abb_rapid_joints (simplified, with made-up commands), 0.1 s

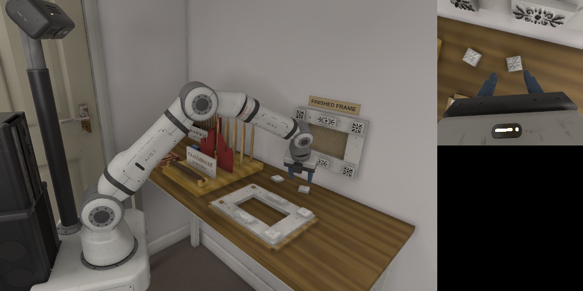R joints -2 39 77 22 47 -55, 757 82 68, 30 29 -91, 69 -73 0, 58. Torso joints 364. Base. Camera 184 -736 564, 26 89 -36, 96 -28 2
MoveAbsJ [-1.7,39.0,77.4,22.2,47.0,-54.6], v10, fine, tool0;
g_MoveTo 58.1;
Set_torso [363.7];
Set_base [0.0,0.0,0.0];

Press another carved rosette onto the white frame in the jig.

MoveAbsJ [-2.0,44.6,68.9,23.1,50.9,-57.8], v400, fine, tool0;
Set_base [0.2,0.0,0.0];
